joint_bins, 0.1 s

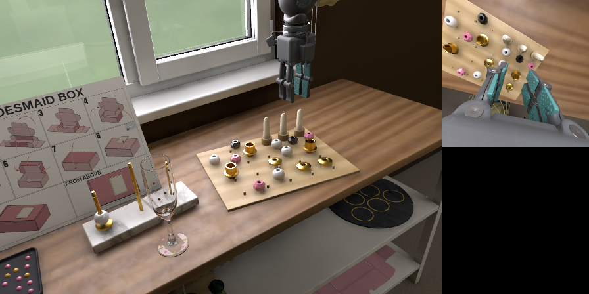R joints 116 64 60 119 97 79 -110, 633 -327 939, 0 0 -100, -32 -95 0, 40. Torso joints 614. Camera 207 423 1286, 59 -62 -51, -75 -65 -8

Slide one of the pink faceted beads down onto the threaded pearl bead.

128 134 125 128 125 128 123 90 128
